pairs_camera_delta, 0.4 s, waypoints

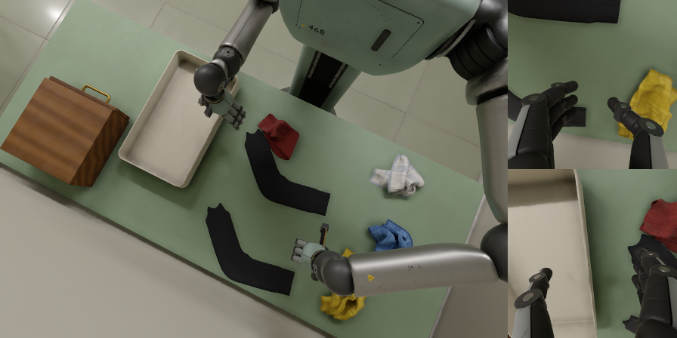R -109 -189 932, 1 14 99, 89 45 -7, 126, tips 0 -72 145, 23 70 147, 0 71 147, -23 71 147. L 175 259 869, 0 15 99, 96 28 -4, 45, tips 0 33 145, 23 -30 147, 0 -30 147, -23 -30 147. Base. Camera 1783, 0 -14 -99

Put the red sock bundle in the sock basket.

R: position x=+21 y=+3 z=-1 rotation rx=+0.1 ry=+0.2 rz=+1.1 grip=+1 thumb thumb_x=+0 thumb_y=-3 thumb_z=+0 index index_x=+0 index_y=+4 index_z=+0 middle middle_x=+0 middle_y=+3 middle_z=+0 ring ring_x=+0 ring_y=+3 ring_z=+0 | L: position x=+0 y=+0 z=+0 thumb thumb_x=+0 thumb_y=-1 thumb_z=+0 index index_x=+0 index_y=+0 index_z=+0 middle middle_x=+0 middle_y=+0 middle_z=+0 ring ring_x=+0 ring_y=+0 ring_z=+0 | base forward=+0 left=+0 turn_left=+0.0
